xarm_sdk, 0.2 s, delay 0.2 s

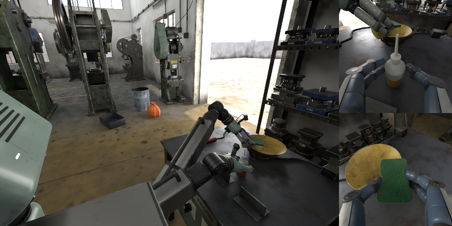R 182 -819 97, -48 -56 -67, -76 66 -1, 48, tips 0 -35 146, 12 29 147, -12 31 147. L 101 -690 64, 22 -86 -45, -97 -24 0, 42, tips 0 29 146, 12 -29 146, -12 -31 147. Camera -293 -175 540, 85 -36 -37, -40 -92 -3
right.set_servo_cartesian([181.6, -818.9, 96.9, -179.4, -47.8, -131.4])
right.set_gripper_position(324)
right.move_thumb(0.0, -34.9, 145.9)
right.move_index(11.5, 29.3, 146.7)
right.move_middle(-11.5, 31.3, 147.1)
left.set_servo_cartesian([101.4, -690.2, 63.6, 179.7, -63.0, -75.6])
left.set_gripper_position(284)
left.move_thumb(0.0, 29.4, 145.7)
left.move_index(11.5, -29.1, 146.5)
left.move_middle(-11.5, -30.6, 146.7)

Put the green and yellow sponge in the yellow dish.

right.set_servo_cartesian([181.7, -818.8, 97.0, -179.4, -47.8, -131.4])
right.set_gripper_position(215)
right.move_thumb(0.0, -29.0, 144.8)
right.move_index(11.5, 25.3, 145.7)
right.move_middle(-11.5, 26.4, 146.0)
left.set_servo_cartesian([101.6, -690.2, 63.5, 179.6, -63.0, -75.6])
left.set_gripper_position(609)
left.move_thumb(0.0, 54.4, 145.7)
left.move_index(11.5, -53.1, 146.5)
left.move_middle(-11.5, -53.1, 146.9)
